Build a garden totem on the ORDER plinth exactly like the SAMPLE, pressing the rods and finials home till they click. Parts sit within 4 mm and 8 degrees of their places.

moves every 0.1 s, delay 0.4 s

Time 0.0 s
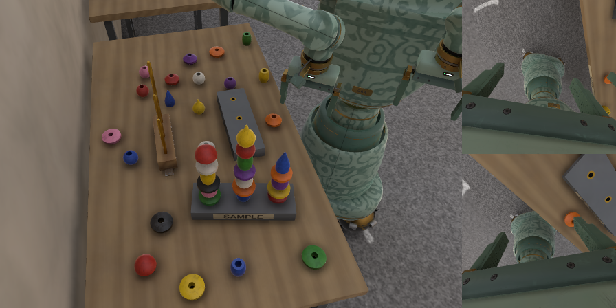C552 R545666420500600500407500538110e485599456 L605644394500600500407500538110e676591380

hold
B500501498
B501502491
B503505482
R500500500 B504507473
R500500500 L500500500 B505510464
B507512455
B508514448
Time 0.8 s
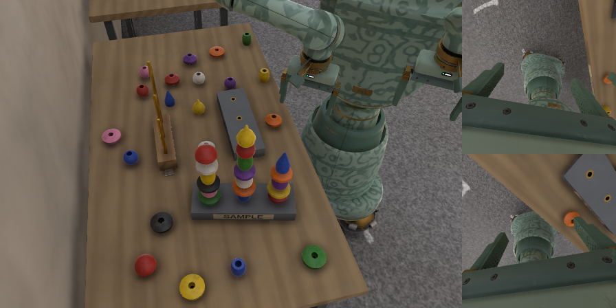C552 R544666420500600500408500539110e485599457 L604644394500600500408500539110e675591379

B509516441
B510517435
B512519429
B512520424
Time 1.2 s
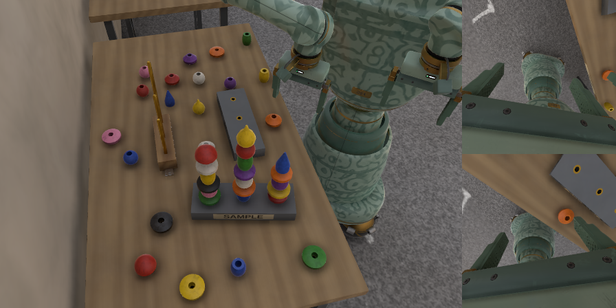C552 R538666425500600500414500551110e484599470 L593644391500600500414500551110e661591366

B513521420
B513521418
B513522416
B514522415
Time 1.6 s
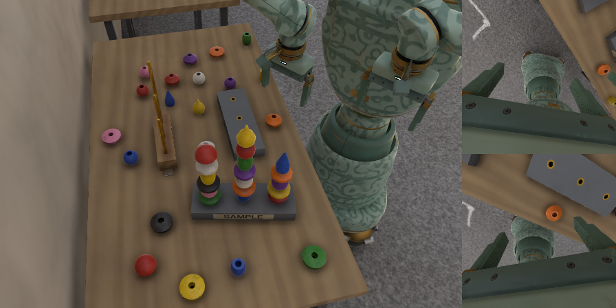C552 R530666435500600500426500568110e486599490 L577644390500600500426500568110e639591352

B514522416
B513522418
B512521420
B512520423
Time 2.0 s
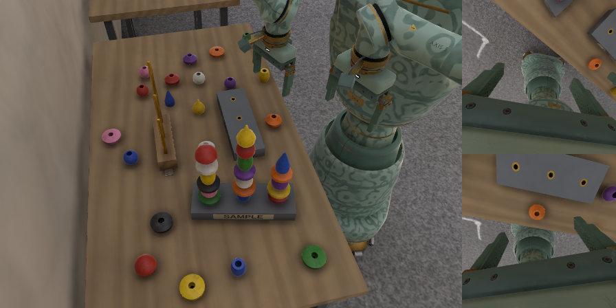C552 R524666446500600500443500582110e492599506 L561644392500600500442500582110e616591343

B512519427
B511518433
B510516439
B508515445
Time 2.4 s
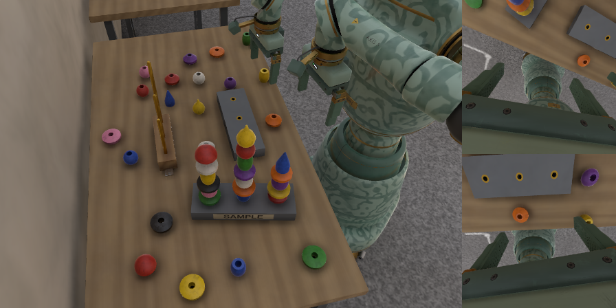C552 R520666461500600500466500594110e507599531 L541644400500600500466500594110e578591338

B507513453
B506510462
B505508471
B503506479
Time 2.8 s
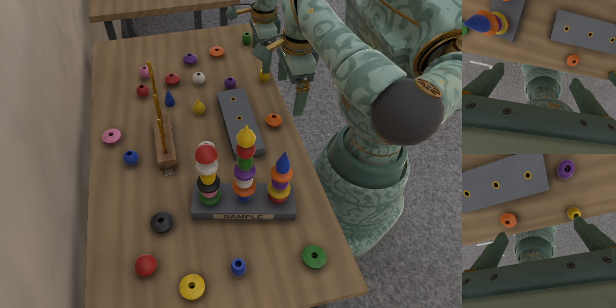C552 R520666471500600500482500598110e517599540 L530644407500600500482500598110e559591339

B501503488
hold
hold
hold
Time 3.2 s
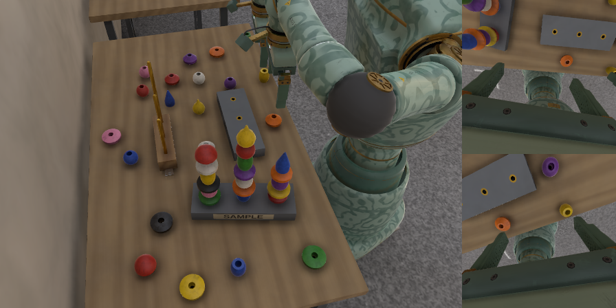C552 R520666477500600500493500600110e526599547 L524644413500600500493500600110e544591343

hold
L500502491500500502500
L499504481500501504500
L500503467499501507500
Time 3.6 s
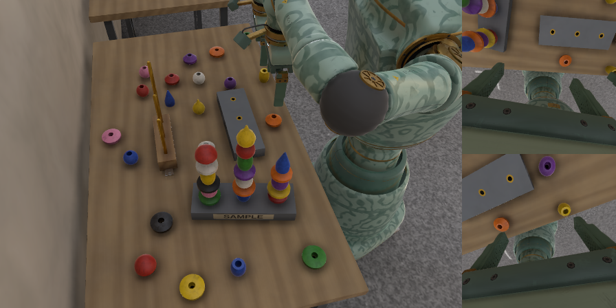C552 R521666478500600500494500600110e527599548 L524644413500600500494500600110e541591343

L501500456499501510460
L501496448499502511460
L500495445499502511461
L497497444499501512500
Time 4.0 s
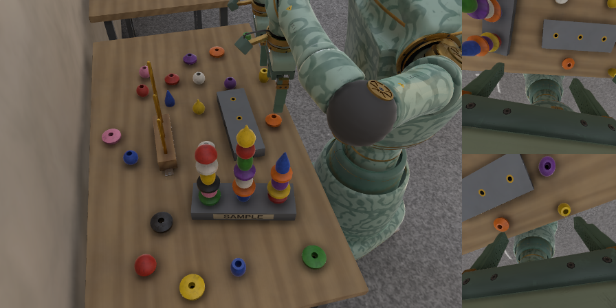C552 R521666478500600500494500600110e527599548 L523645406494600500495500600110e546594337

L493500444499501512500
L490506444499501512500
L489512446499502512500
L489521449499502511500
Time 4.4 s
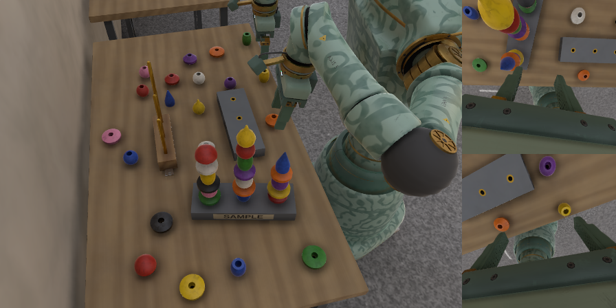C552 R521666478500600500494500600110e527599548 L523644384478597500497500600054e566602320

L490528453500502511500
L490535458500502511500
L490539463499502510500
L491543466499501509500
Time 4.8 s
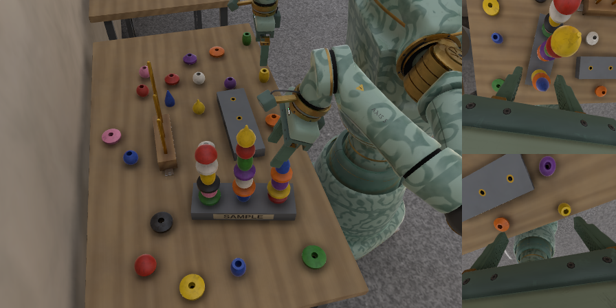C552 R521666478500600500494500600110e527599548 L518649361462592500500500600054e589613311

L491545468500501508500
L491546470500501507500
L490546472500501507500
L489544475500501507500
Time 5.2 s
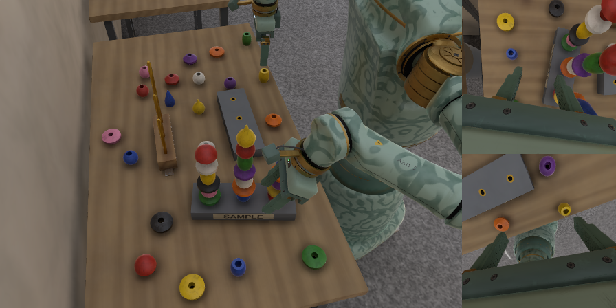C552 R521666478500600500494500600110e527599548 L515663347451587501502500600054e603618310

L489540478500501507500
L491531483500501506500
L493520490500501505500
L496510495
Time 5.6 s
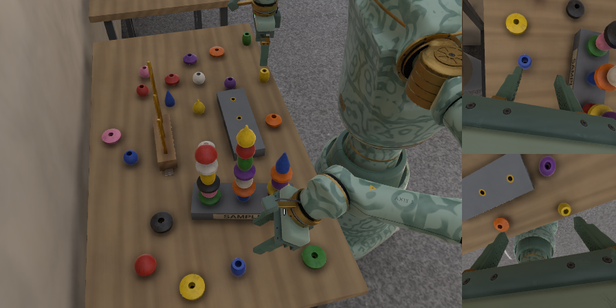C552 R521666478500600500494500600110e527599548 L510682334442582502503500600054e609619311

hold
hold
hold
hold
